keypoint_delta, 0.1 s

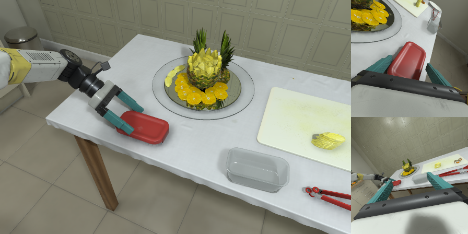R 170 381 20, 3 14 99, 97 22 -6, 110. L -138 609 581, 74 61 -26, -14 -24 -96, 110. Camera 649, -1 72 70, 100 1 0

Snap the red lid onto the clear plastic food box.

R500500500500500500500500500 L491507499488510497509490497
